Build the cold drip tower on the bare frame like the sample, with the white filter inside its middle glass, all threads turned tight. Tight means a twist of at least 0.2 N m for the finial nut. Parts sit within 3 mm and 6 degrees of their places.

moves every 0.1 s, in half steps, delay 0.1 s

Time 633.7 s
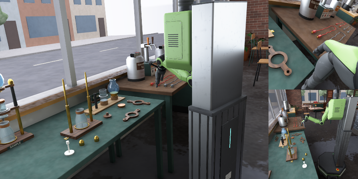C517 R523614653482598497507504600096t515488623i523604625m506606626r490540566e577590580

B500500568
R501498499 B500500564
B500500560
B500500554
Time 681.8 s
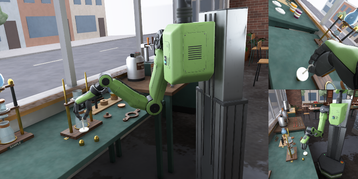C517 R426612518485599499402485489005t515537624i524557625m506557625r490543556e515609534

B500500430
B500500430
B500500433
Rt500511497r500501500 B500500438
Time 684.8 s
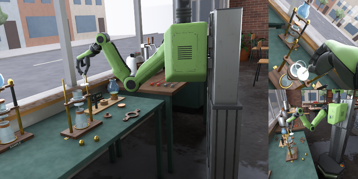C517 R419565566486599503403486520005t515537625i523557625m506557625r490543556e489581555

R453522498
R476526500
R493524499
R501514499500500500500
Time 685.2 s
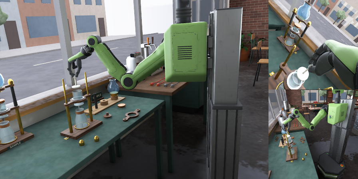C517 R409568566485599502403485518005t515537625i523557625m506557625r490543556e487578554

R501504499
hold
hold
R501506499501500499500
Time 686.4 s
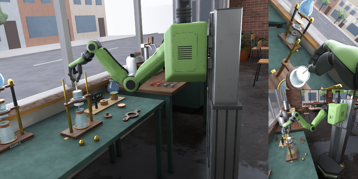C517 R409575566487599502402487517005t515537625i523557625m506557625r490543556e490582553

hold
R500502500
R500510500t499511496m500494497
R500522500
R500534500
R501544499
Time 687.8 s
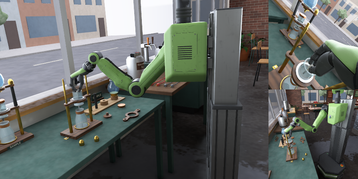C517 R409590566487599502402487517005t514536624i523556625m506557625r490543556e497589551

Rt501506499i500497499m500497499
Rt500502500i500499500m500499500
Rt500499500i500501500m500501500
Rt500498500i499502500m500502500
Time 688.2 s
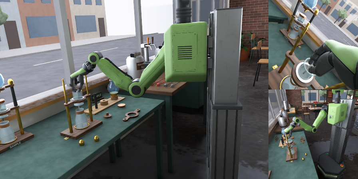C517 R409590566487599502402487518006t514536625i524556625m506557625r490543556e497589551

Rt500497500i500504500m500503500
Rt500497500m500503500
hold
Ri500501500
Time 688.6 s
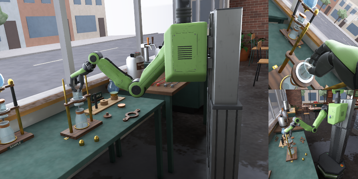C517 R409590566487599502402487518012t514533624i524560626m506560625r490543556e497589551

Rt500497500m500502500
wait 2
Rt500497500
hold
Rt500496500
Rm500502501
Rt501500501i500496500m500498501r500497510
Rt501501501m500497501
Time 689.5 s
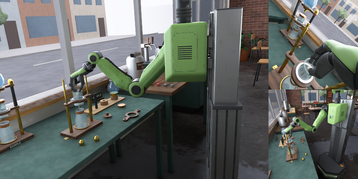C517 R409590566487599502402487517013t514533623i524560626m506561625r490542558e497589551

Rt501502501
Rt501500500m500499499
R500498500t501505499i500497499m500497499
R500486500t501509497i499495498m500495498r500500497
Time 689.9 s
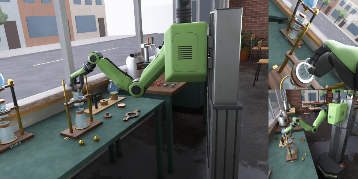C517 R409590566487599502402487518008t515535624i524557625m506558625r490540566e497589551

R500472500t501510497m500495498
R500456500t500497500i500507501m500506501r500500498
R503444506500502500500t499474504i502522503m500525503r500500502
R511436524497510500500t499462503i501532502m500532502r500500503
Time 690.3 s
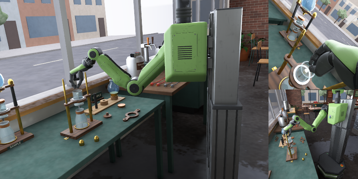C517 R410581566487599502403487518014t516534624i524562626m506563626r490540563e493585553

R521436543496520502500t499467501m500529500
R530452559494528500500i499519499
R536474570494532500500t500493499m500508499
R538494572493534502500i500505499
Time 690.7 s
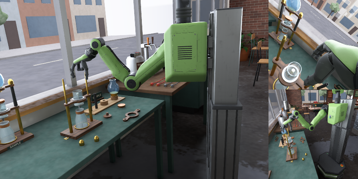C517 R416571578486599501408487537075t515502625i524591626m506592626r490540566e492582562

R539510570493534502500
R539522573494534500500
R539530573494536500500
R540538572494536500500
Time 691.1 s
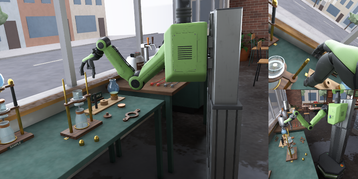C517 R424575593485599500421488561076t515502625i524592625m506593625r490540566e500585573

R542546570496534502500
R542554570496534502500
R542560570496536502500
R542564567494534500500
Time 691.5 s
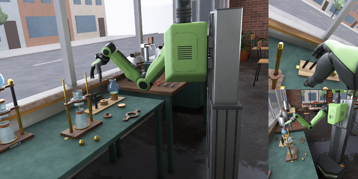C517 R432585606484599500438490578076t515501625i524592625m506593625r490540566e509588580

R541566564496532499500
R541566564497532500500
R541568564496532502500
R541568564496532502500
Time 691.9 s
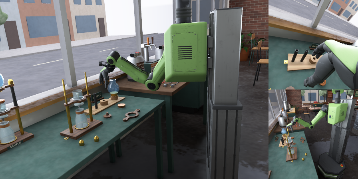C517 R442602622484599500462493592076t515501625i524592625m506593625r490540566e524591589

R541568564496532502500
R541568562496532502500
R544568561496532502500
R546568563496532502500
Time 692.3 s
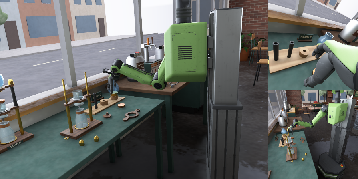C517 R451617636483598501486497599076t515501625i524592625m506593625r490540566e533592593

R544566561496532504500
R541562556496530504500
R539558549497524503500
R533550538500518503500
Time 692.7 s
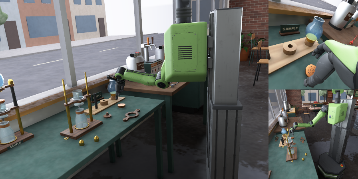C517 R459630647480598502506499600076t515501625i524592625m506593625r490540566e537591595

R524542527500510503500
R513534515
R504526504500498500500
R500514500
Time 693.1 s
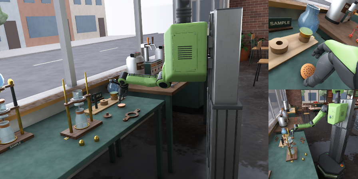C517 R463639652479598502512500599076t515501625i524592625m506593625r490540566e539591595

hold
hold
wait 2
R501508499500496500500
R501520499501494499500
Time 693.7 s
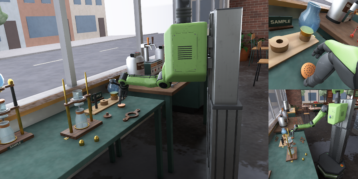C517 R463640652479598502510500600076t515501625i524592625m506593625r490540566e540592595

R501528499500492500500
R501530499500492500500
R501526499500494500500
R500520500500494500500
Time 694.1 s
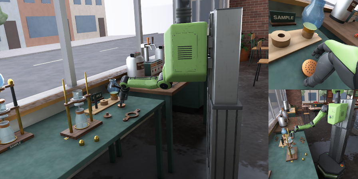C517 R464646652479598501505500600076t515501625i524592625m506593625r490540566e540593594

hold
hold
hold
Rt500504500i500495500m500495500
hold
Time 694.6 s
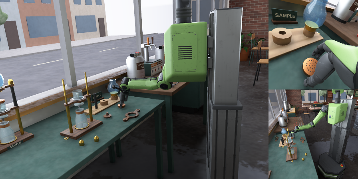C517 R464648652479598501503500600074t515502625i524591625m506592625r490540566e540593593

Rt500504500i500495500m500495500
Rt500504500i500495500m500495500
Rt500504500i500495500m500495500
Rt500504500i500495500m500495500
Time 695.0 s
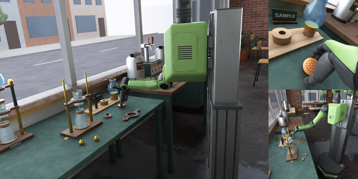C517 R464648652479598501503500600064t515507625i524585625m506586625r490540566e540593593

Rt500504500i500495500m500495500
Rt500504500i500495500m500495500
Rt500504500i500495500m500495500
Rt500499500i500495500m500495500
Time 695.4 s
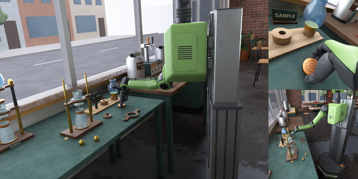C517 R464648652479598501503500600053t515511625i524579626m506579625r490540566e540593593

Rt500504500i500499500m500499500
Rt501512499i499497499m500497499r500500498
Rt501519498i499494499m500495498r500500497
Rt501518498i499492499m500493498
Rt501518498i499490499m500490498r500500497
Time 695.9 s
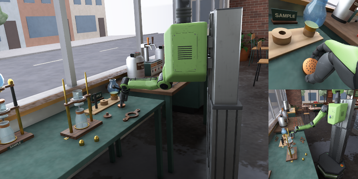C517 R464648652479598501503500600051t515513624i524578625m506579625r490541564e540593593

Ri499489499r500500497
hold
Rt501519497r500501497
hold
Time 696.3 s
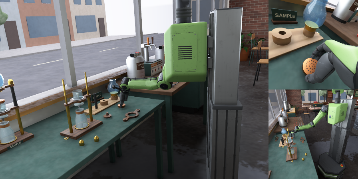C517 R464648652479598501503500600050t515512624i524577626m506578625r490541560e540593593

R501494499500502500500
R501482499500506500500r500501497
R499468499500508500500
R494452497500508500500
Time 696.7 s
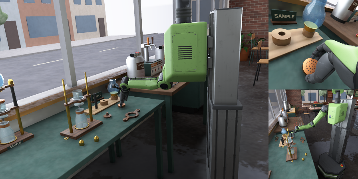C517 R464645652479598501506500600050t515512624i524577626m506578625r490542557e540592594

R488438489501506499500
R478428480500500497500
R469422472500494497500
R463418464500490497500
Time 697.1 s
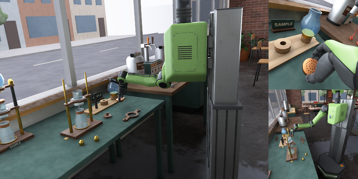C517 R461633649480598502509499600050t515512624i524577626m506578625r490542556e538591595

R461418459500486497500
R458420457501482499500
R457420455500480500500
R458420454500480500500
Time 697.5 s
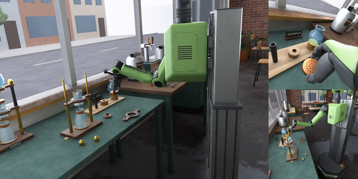C517 R452613640481598501496499600050t515512624i524577626m506578625r490542556e529589595

R458420454500480500500
R458422451499480501500
R459424450499480501500
R459422450500478503500
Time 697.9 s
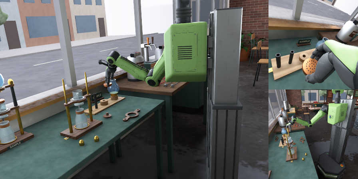C517 R443596630481598497481499598050t515512624i524577626m506578625r490542556e519585592

R461422448500478503500
R460424445499478504500
R460426445499478504500
R460428443499476504500
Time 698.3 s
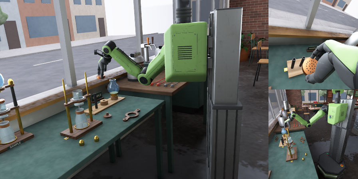C517 R434579618479598494465498594050t515512624i524577626m506578625r490542556e507580588

R461430438499474504500
R461434435499474504500
R461438430499472504500
R459446426500470503500
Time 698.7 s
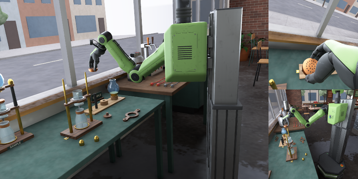C517 R427566607478597490450498586050t515512624i524577626m506578625r490542556e497575583

R459456420500468500500
R457468416500468500500
R457488413500466500500
R460510413501466499500
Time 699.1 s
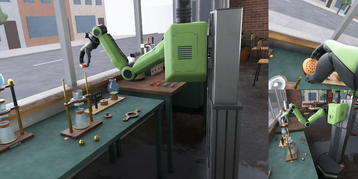C517 R418556590480597485431497572050t515512624i524577626m506578625r490542556e487569572

R466536418501468496500
R474560428501472496500
R480572444501478496500
R487576461500484497500
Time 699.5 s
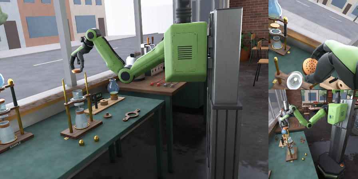C517 R410565571488598482414499552050t515512624i524577626m506578625r490542556e485574558

R493572475500490497500
R498562487
R500548494
R500534497
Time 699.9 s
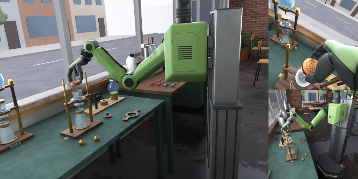C517 R408579566491598482411500546050t515512624i524577626m506578625r490542556e489580555

R501520499
hold
hold
hold
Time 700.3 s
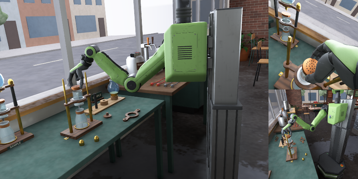C517 R409584566491598481411500546050t515512624i524577626m506578625r490542556e491583555

R500502500501498501500
R500508500504496501500
R500512500
R500514500
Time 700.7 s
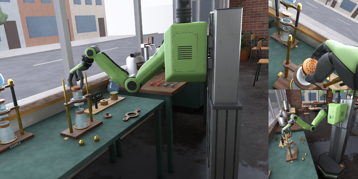C517 R408585566490598483410499544050t515512624i524577626m506578625r490542556e492583555

R499516499500500500500
R497514500
hold
R500502500
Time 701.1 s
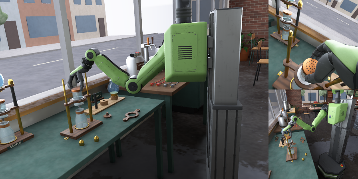C517 R408588566490598483410499544050t515512624i524577626m506578625r490542556e493585554

hold
Rt502519497r500501500
Rt502514499i499493499m500493499
Rt501505500i500498500m500498500r501500500
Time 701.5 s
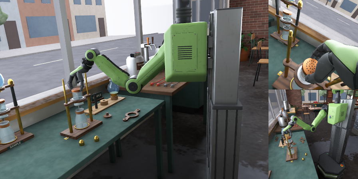C517 R408588566490598483410499544051t515512624i524577626m506578625r490543556e493585554

Rt500499500i500501500m500501500r500499500
Rt499498500i500502500m500502500
Rt499497500i500503500m500503500
Rt500496500i500504500m500504500
Rt500495500i500508500m500507500r500499504
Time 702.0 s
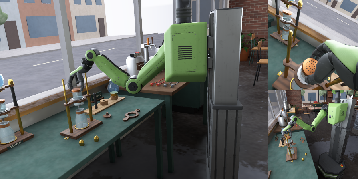C517 R408588566490598483410499544058t515508625i524581626m506581626r490542556e493585554

Rt500498500r500499505
Rr500500507
Rr500499506
R500498500
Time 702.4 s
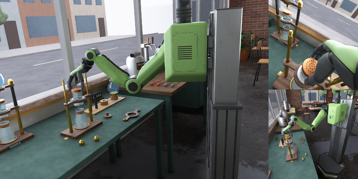C517 R408588566490598483410499544066t515506624i524587626m506587626r490541562e493585554

R500488500r500499503
R499474501t500504500i500497500m500496500
R493462507t500512500i500489500m500488500
R487460518500504497500m500488500
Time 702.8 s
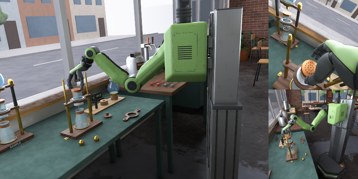C517 R408584567490598483410499544062t515508625i524586626m506585626r490540566e492584554

R474470541500508494500t500510500i500490500m500494500
R464482564501512493500t500503500m500496500
R467496584502516491500t500502500
R478504593502518491500t500502499i500498499m500497499
